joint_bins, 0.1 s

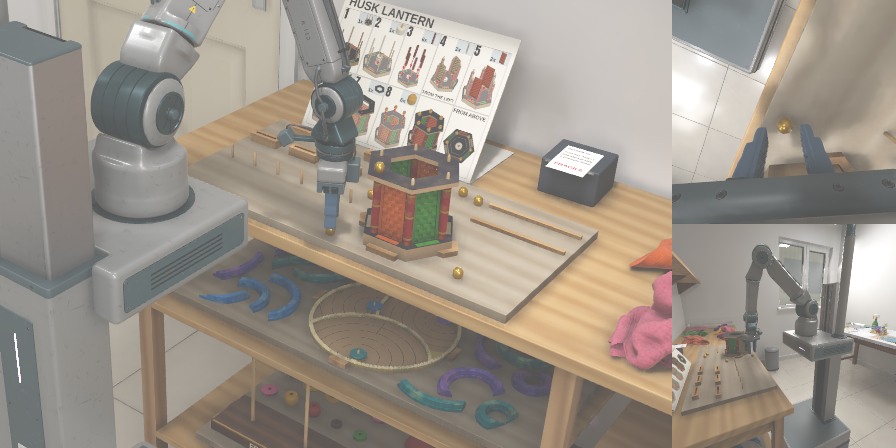R joints -6 43 -33 134 69 23 -26, 385 -140 56, 0 -1 -100, 87 50 -1, 34. Torso joints 586. Base. Camera -1044 -1118 1027, 72 49 -50, 58 -81 5

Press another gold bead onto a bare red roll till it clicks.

129 129 129 127 129 128 128 78 128 128 128 128
